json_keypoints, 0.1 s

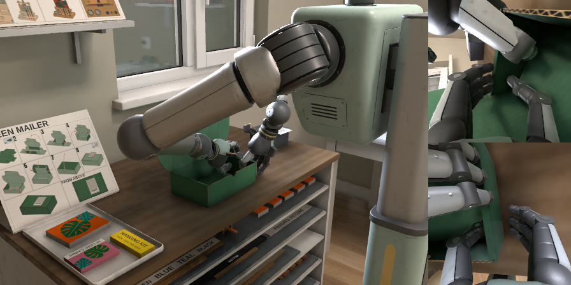R 441 -145 810, 39 13 -91, -7 -98 -17, 31, tips 0 -26 145, 23 24 147, 0 23 147, -23 23 146. L 501 -125 846, 18 -86 -47, -9 47 -88, 25, tips 0 23 145, 23 -19 146, 0 -19 146, -23 -19 146. Base. Camera -336 924 1382, 62 -71 -34, -76 -65 -1
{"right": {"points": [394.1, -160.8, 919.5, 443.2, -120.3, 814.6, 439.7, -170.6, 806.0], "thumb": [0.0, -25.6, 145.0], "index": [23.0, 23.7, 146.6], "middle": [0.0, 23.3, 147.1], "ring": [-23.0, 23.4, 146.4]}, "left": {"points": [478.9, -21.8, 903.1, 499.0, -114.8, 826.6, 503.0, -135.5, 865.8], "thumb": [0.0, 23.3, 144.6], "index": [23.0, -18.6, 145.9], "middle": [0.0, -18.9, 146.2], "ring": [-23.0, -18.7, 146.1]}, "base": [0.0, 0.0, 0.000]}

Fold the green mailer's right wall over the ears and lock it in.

{"right": {"points": [387.4, -164.9, 938.9, 436.6, -124.1, 834.1, 433.1, -174.7, 825.4], "index": [23.0, 23.2, 146.4], "middle": [0.0, 23.0, 147.0], "ring": [-23.0, 23.9, 146.8]}, "left": {"points": [479.1, -22.1, 909.5, 498.6, -115.8, 835.5, 501.9, -130.9, 861.7], "thumb": [0.0, 25.2, 144.5], "index": [23.0, -7.5, 141.3], "middle": [0.0, -3.6, 140.6], "ring": [-23.0, -4.1, 140.5]}, "base": [-0.1, 0.0, 0.000]}
